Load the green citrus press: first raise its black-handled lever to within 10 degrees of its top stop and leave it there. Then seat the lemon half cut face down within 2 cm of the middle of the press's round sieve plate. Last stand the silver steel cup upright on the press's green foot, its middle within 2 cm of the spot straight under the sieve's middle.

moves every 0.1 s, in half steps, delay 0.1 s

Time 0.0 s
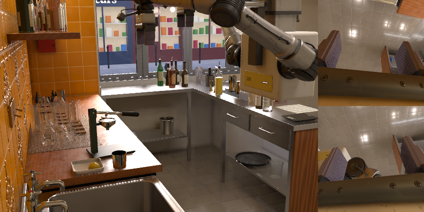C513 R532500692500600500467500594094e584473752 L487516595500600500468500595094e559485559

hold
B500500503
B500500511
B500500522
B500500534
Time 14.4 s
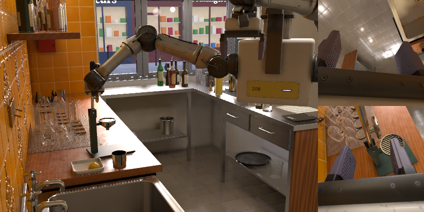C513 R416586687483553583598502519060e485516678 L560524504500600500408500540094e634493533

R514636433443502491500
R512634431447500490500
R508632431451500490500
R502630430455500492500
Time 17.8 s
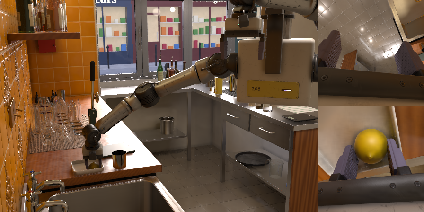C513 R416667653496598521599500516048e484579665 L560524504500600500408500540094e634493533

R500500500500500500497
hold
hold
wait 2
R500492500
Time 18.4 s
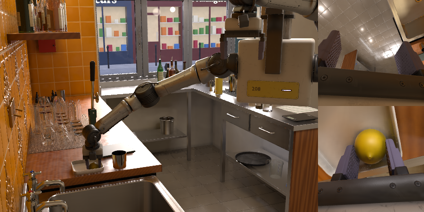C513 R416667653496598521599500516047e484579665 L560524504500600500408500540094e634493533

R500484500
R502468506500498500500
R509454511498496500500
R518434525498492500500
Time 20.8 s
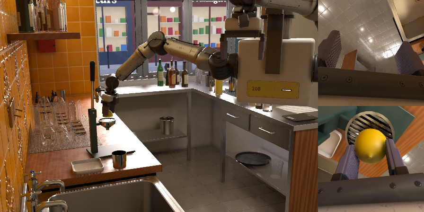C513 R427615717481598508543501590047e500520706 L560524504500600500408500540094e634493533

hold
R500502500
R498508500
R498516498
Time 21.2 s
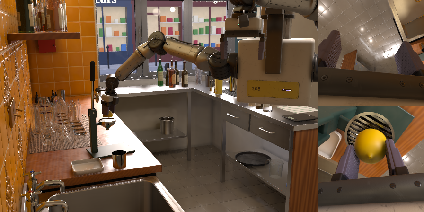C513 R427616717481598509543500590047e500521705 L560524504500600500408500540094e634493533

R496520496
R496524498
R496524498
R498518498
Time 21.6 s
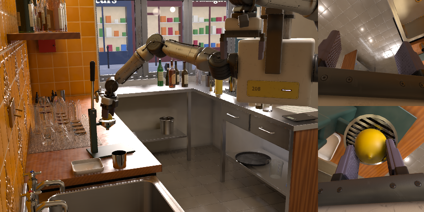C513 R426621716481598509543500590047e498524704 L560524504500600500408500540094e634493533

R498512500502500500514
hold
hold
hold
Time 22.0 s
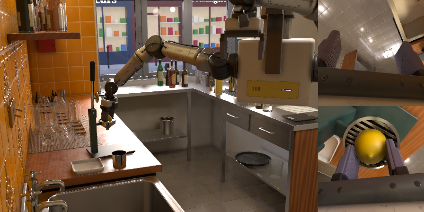C513 R425622716481598510543500590047e497525704 L560524504500600500408500540094e634493533

hold
hold
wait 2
R502492500
R506486501498500500500
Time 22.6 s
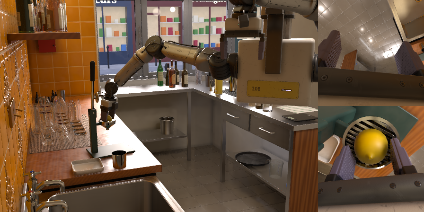C513 R426622716481598510543500590061e497525704 L560524504500600500408500540094e634493533

R514480499496506502500
R521478490494512504500
R532484477493524511500
R541494464487536515500
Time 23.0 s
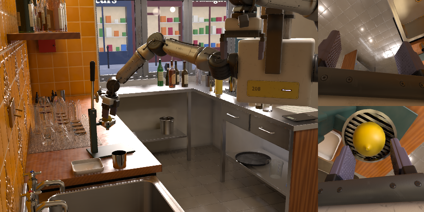C513 R429618715479597508549503587061e500518705 L560524504500600500408500540094e634493533

R550508448480548522500
R553520437474556526500
R554530429468562529500
R554534429462564529533
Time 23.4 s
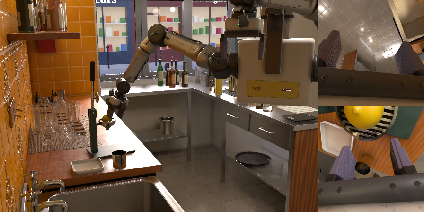C513 R440620704465594503574525563061e498507695 L560524504500600500408500540094e634493533

R554536431458564530500
R551536436456562530500e488522497
R545538438452558528500e498540528
R541540440448556528500
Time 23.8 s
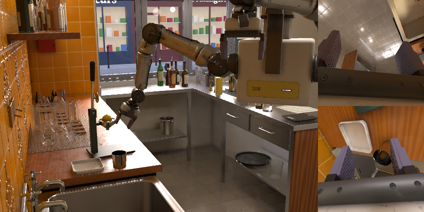C513 R451628689446584497583554512065e494510692 L560524504500600500408500540094e634493533

R538540445444552527500
R534542445442550527500
R528542450440546527500
R522544454436542527500
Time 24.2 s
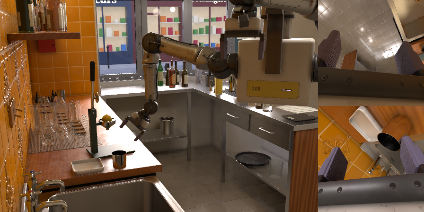C513 R459636678429569489566562458094e492526696 L560524504500600500408500540094e634493533

R517546458432536528500
R511548463430532528500
R505548469428526528500
R500548474430522528500
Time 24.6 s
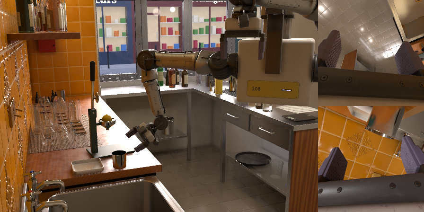C513 R462646669413546480540541418094e484549686 L560524504500600500408500540094e634493533

R497544482438516523500e492606447
R495538488447512518500e503586466
R496526498463508513500e506562477
R494516495475504510500
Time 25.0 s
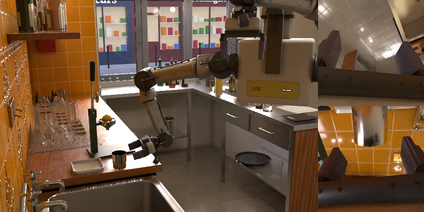C513 R461655666406522476527507404094e483567677 L560524504500600500408500540094e634493533

R494508497488502505500
hold
R500500502
hold
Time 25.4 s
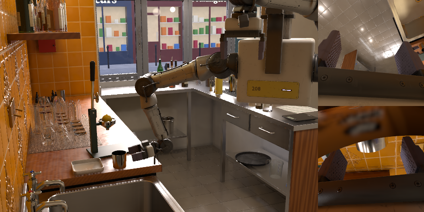C513 R461657666405517475525500403094e484569676 L560524504500600500408500540094e634493533

R500500500
R492500499
R480502496
R461504491498502500500
R449508488
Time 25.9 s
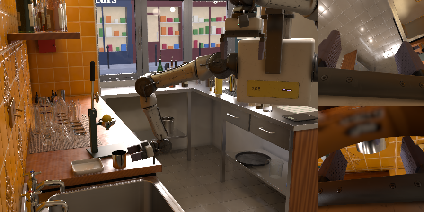C513 R458657665405518475525500403094e483569675 L560524504500600500408500540094e634493533

R443508487
R445510487
R457508490
R473504492
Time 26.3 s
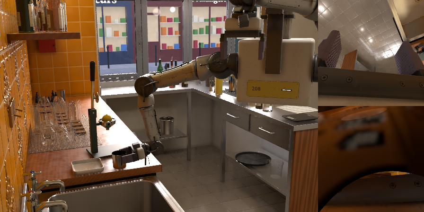C513 R446659662404517476525500403094e483569674 L560524504500600500408500540094e634493533

R488502497
hold
hold
R502500500500500500460
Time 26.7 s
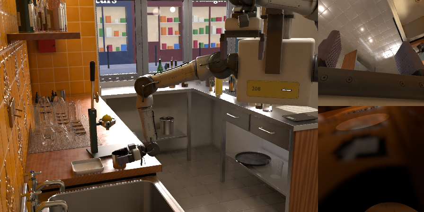C513 R444659662405517476524500403094e483569674 L560524504500600500408500540094e634493533

R502500500500500500460
R500500500500500500460
R500500500500500500460
R500500500500500500460
R500500500500500500460
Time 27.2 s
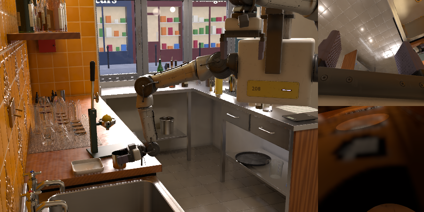C513 R444659662405517476524500403073e483569674 L560524504500600500408500540094e634493533

R500500500500500500490
R500500500500500500490
R500500500500500500490
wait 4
R500494500
R500490500
R496482504500502500500
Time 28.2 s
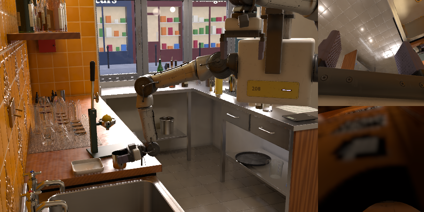C513 R444659662405517476524500403072e483569675 L560524504500600500408500540094e634493533

R495476512500506500500
R486474529502514500500
R478478544502522500500
R469486565500530500500
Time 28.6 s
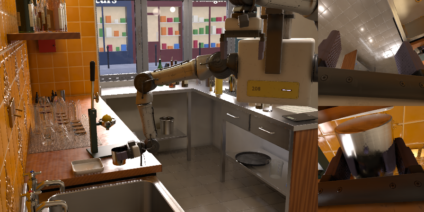C513 R442654666403518483518500402072e483564677 L560524504500600500408500540094e634493533

R463492581500538498500
R460496594502544498500
R460498598502546500500
R464502597500544500500
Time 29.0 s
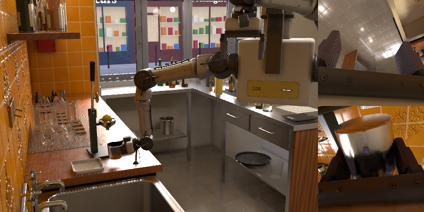C513 R434653683402519510490501401072e483562678 L560524504500600500408500540094e634493533

R468502597500542500500
R470502597500540500500
R472502597500538502500
R477500584498534502500
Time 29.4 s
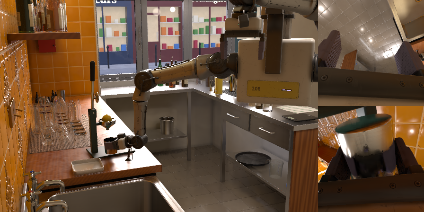C513 R427653703409518538461501408072e483565678 L560524504500600500408500540094e634493533

R482500570498528502500
R488500549500520500500
R495502531500512500500
R497502514e499506492
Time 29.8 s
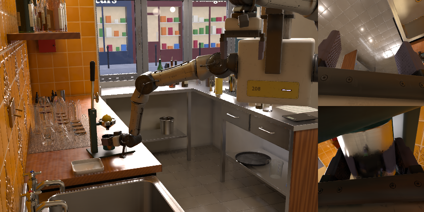C513 R424653717417517554445500416072e484568678 L560524504500600500408500540094e634493533

hold
hold
hold
R500502500
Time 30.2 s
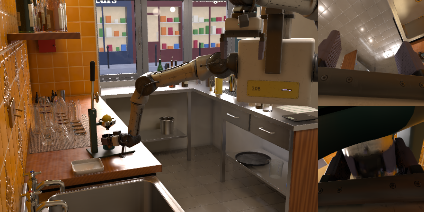C513 R423654718418518555444500417072e484568677 L560524504500600500408500540094e634493533

R498504500
R498510500
R498512502
R498512502502502500500
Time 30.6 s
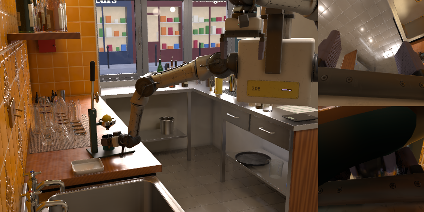C513 R423655718418517555445500417072e484570677 L560524504500600500408500540094e634493533

R498508502502502500521
R500504500500500500500
hold
hold
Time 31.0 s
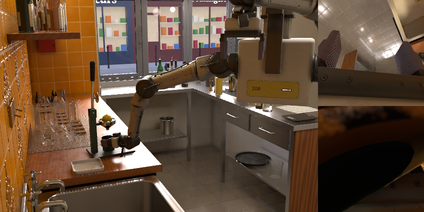C513 R423656718418517555444500417075e485572676 L559524504500600500408500540094e634493533

hold
hold
hold
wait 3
R508498495
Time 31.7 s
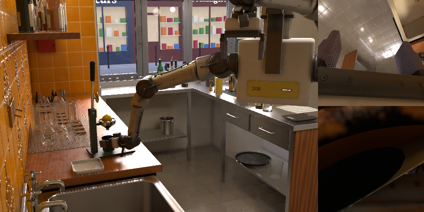C513 R423656718418517555444500417093e485572676 L560524504500600500408500540094e634493533

R517498489
R530496479
R542492470
R557490461
